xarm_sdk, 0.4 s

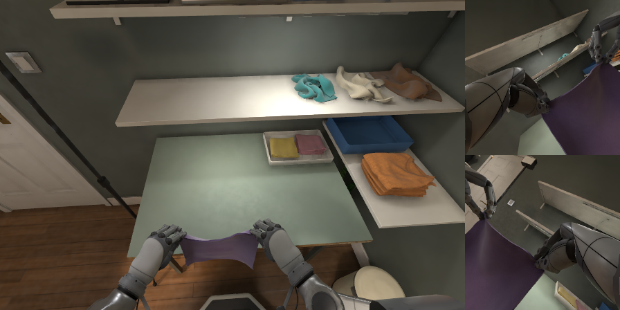R 340 -88 1014, 65 35 -68, 60 32 73, 0, tips 17 40 135, 26 53 135, 8 54 136, -11 51 132. L 340 139 1014, 65 -34 -68, -60 31 -73, 0, tips 17 -41 136, 25 -57 136, 6 -55 137, -11 -52 132. Base. Camera 128 -4 1623, 65 -4 -76, -6 -100 0
right.set_servo_cartesian([340.2, -88.3, 1014.3, 132.9, 0.0, 118.2])
right.set_gripper_position(0)
right.move_thumb(16.7, 40.1, 135.5)
right.move_index(25.7, 53.0, 135.3)
right.move_middle(7.6, 54.2, 136.5)
right.move_ring(-11.3, 51.4, 131.6)
left.set_servo_cartesian([340.4, 139.5, 1014.2, -132.7, -0.2, -117.7])
left.set_gripper_position(0)
left.move_thumb(16.8, -40.7, 135.7)
left.move_index(25.2, -56.9, 135.7)
left.move_middle(6.3, -55.4, 137.4)
left.move_ring(-11.5, -51.5, 131.6)
base.move(0.0, 0.0, 0.0)

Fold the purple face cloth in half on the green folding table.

right.set_servo_cartesian([375.9, -89.0, 1009.2, 138.0, 0.2, 114.2])
right.move_thumb(18.5, 56.3, 129.9)
right.move_index(23.0, 44.5, 131.9)
right.move_middle(6.6, 48.6, 133.8)
right.move_ring(-11.4, 52.1, 131.5)
left.set_servo_cartesian([375.8, 139.0, 1010.0, -137.9, -0.3, -113.6])
left.move_thumb(18.8, -58.6, 129.6)
left.move_index(23.6, -49.3, 132.8)
left.move_middle(5.9, -47.7, 133.8)
base.move(0.1, 0.0, 0.0)
